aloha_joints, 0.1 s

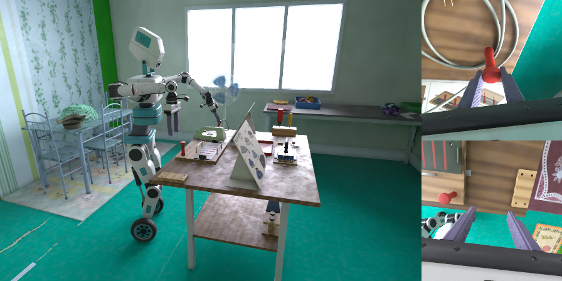R joints 53 107 -47 108 -78 94 24, 296 -532 237, 0 0 -100, -32 -95 0, 70. L joints 102 39 -125 91 -106 48 -118, 609 239 93, 44 0 -90, 1 100 1, 38. Torso joints 389. Base. Camera 479 -2008 679, 2 95 -32, 100 -2 0
[1.787, 0.678, -2.174, 1.597, -1.846, 0.844, -2.068, 0.30, 0.926, 1.870, -0.815, 1.886, -1.355, 1.638, 0.419, 0.55, 0.389, 0.000, 0.000, 0.000]

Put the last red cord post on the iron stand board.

[1.859, 0.701, -2.144, 1.629, -1.780, 0.914, -2.114, 0.00, 0.926, 1.871, -0.816, 1.886, -1.355, 1.637, 0.418, 0.55, 0.389, 0.000, 0.000, 0.000]
